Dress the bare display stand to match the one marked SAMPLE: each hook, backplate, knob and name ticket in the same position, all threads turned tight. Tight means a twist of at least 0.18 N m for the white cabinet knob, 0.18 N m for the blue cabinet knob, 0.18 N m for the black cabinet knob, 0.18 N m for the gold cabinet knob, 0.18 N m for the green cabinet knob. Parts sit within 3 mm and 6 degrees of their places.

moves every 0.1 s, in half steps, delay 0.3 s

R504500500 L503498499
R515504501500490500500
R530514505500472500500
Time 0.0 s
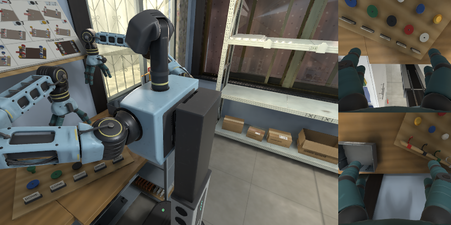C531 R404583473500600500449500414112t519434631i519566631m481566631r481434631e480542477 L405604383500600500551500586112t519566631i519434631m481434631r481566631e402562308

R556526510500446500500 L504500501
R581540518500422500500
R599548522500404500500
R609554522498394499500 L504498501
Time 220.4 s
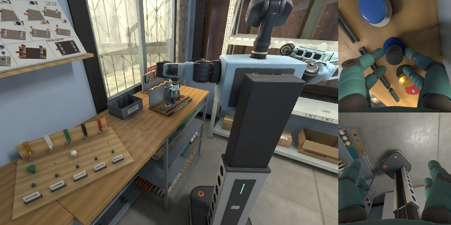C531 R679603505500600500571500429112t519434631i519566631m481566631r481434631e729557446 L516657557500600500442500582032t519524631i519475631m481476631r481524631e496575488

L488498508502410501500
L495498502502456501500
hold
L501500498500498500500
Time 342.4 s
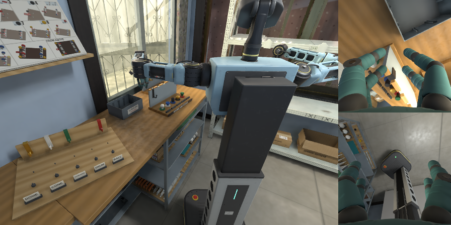C531 R665603498500600500572500431112t519434631i519566631m481566631r481434631e716558441 L454622535501600500458501591029t519523631i519477631m481478631r481522631e468565460

L486510491499510502500
hold
L503498499
hold
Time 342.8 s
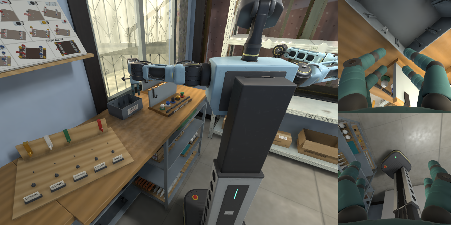C531 R665603498500600500572500431112t519434631i519566631m481566631r481434631e716558441 L443631529500600500483500599029t519523631i519477631m481478631r481522631e467567457

hold
B498505504
B495513510
B492522517
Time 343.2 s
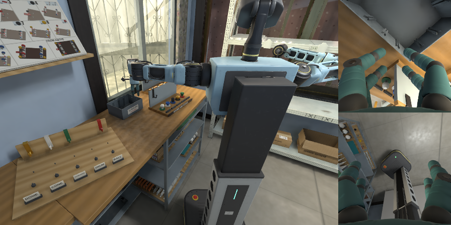C531 R665603499500600500572500431112t519434631i519566631m481566631r481434631e716558441 L442631529500600499484501599029t519523631i519477631m481478631r481522631e467567457

B489531524
B486539530
B483546535
B481551539
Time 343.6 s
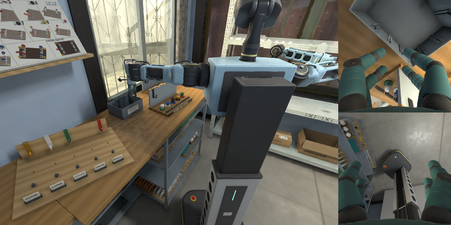C531 R659604499499600500574500433112t519434631i519566631m481566631r481434631e710558443 L435631523499600499481501598029t519523631i519477631m481478631r481522631e461567451

B479555543
B477558546
B477560547
B477560547
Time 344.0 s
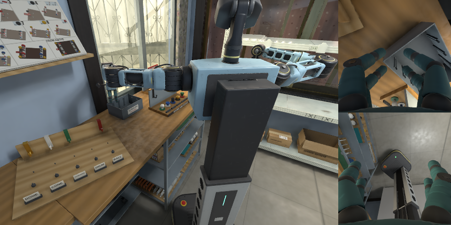C531 R629603498500600500581500441112t519434631i519566631m481566631r481434631e687558448 L404631499500600499471501596029t519523631i519477631m481478631r481522631e438567431

B477559546
B478556543
B481552540
B483546536
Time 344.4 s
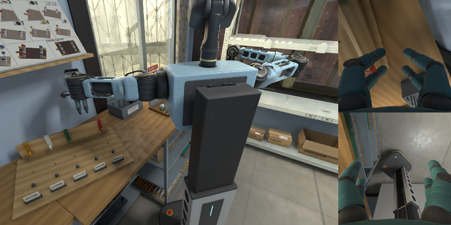C531 R591603492500600500588500453112t519434631i519566631m481566631r481434631e655558451 L368631462500600500458500591029t519523631i519477631m481478631r481522631e411567399

B485539531
B488532524
B492523518
B495514511
